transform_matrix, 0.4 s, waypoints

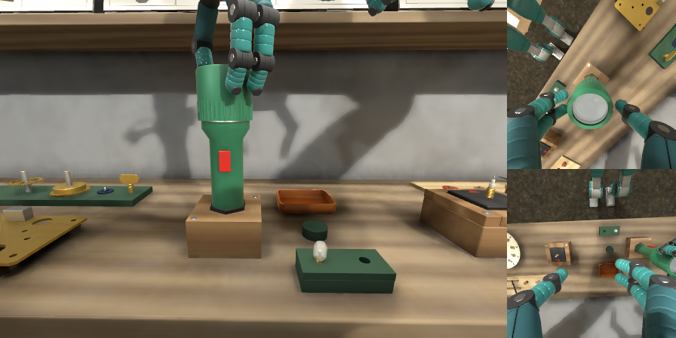R 422 -160 262, 0 1 -100, 1 100 1, 69, tips 0 -44 146, 12 42 146, -12 42 146. L 447 31 188, 0 0 -100, 83 56 0, 68, tips 0 43 145, 12 -41 147, -12 -41 146. Base. Head 0 14. Camera 188 0 155, 97 0 -24, 0 -100 0
right matrix: -1.000 0.008 0.000 0.422 0.008 1.000 0.011 -0.160 0.000 0.011 -1.000 0.262; gripper: 0.069; thumb: 0.000 -0.044 0.146; index: 0.012 0.042 0.146; middle: -0.012 0.042 0.146
left matrix: -0.558 0.830 -0.003 0.447 0.830 0.558 0.004 0.031 0.005 0.000 -1.000 0.188; gripper: 0.068; thumb: 0.000 0.043 0.145; index: 0.012 -0.041 0.147; middle: -0.012 -0.041 0.146
base: 0.000 0.000 0.000
head: -0.001 0.244

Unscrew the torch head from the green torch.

right matrix: -1.000 0.008 -0.008 0.422 0.008 1.000 0.015 -0.161 0.008 0.015 -1.000 0.262; index: 0.012 0.043 0.147; middle: -0.012 0.043 0.147
left matrix: 0.330 0.944 0.001 0.447 0.944 -0.330 0.004 0.031 0.004 0.000 -1.000 0.188; thumb: 0.000 0.044 0.145; index: 0.012 -0.042 0.147; middle: -0.012 -0.042 0.146
